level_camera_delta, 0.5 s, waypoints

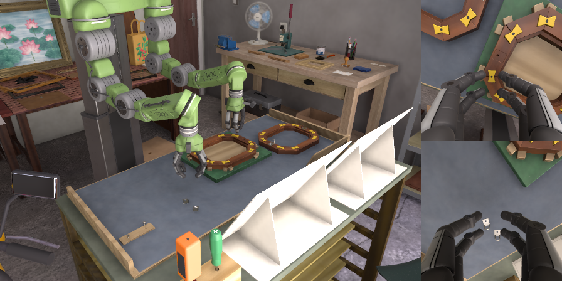R -81 648 1013, 0 100 0, 100 0 0, 32, tips 19 -24 147, 18 23 146, -18 24 146, -18 -24 147. L 99 661 1392, 1 100 0, -44 0 -90, 21, tips 18 19 146, 18 -18 146, -18 -19 147, -18 19 146. Base. Camera 1633, -1 46 89, 100 2 0

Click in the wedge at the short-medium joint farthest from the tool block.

R501501500500500500501t500500500i500500500m500500500r500500499 L501507500500500500493t500496500i500504500m500505500r500496500 B500500500
